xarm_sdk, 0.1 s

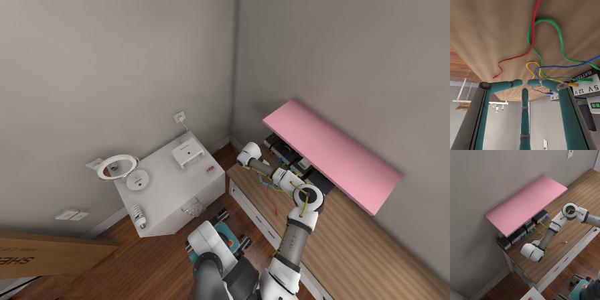R 519 29 828, 11 -75 -65, 92 -17 35, 14, tips 0 -13 200, 11 7 199, -11 7 199. Base. Camera 129 48 1758, 30 35 -89, 76 -65 0
arm.set_servo_cartesian([519.3, 29.4, 827.5, 151.8, 42.1, 59.4])
arm.set_gripper_position(67)
arm.move_thumb(0.0, -13.2, 199.9)
arm.move_index(11.3, 7.1, 199.1)
arm.move_middle(-11.4, 6.8, 199.4)
base.move(0.0, 0.0, 0.0)

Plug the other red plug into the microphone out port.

arm.set_servo_cartesian([493.2, -0.8, 826.2, 153.2, 42.1, 46.9])
arm.move_thumb(0.0, -13.0, 199.8)
arm.move_index(10.9, 7.4, 198.4)
arm.move_middle(-11.4, 6.9, 199.3)
base.move(0.1, 0.0, 0.0)
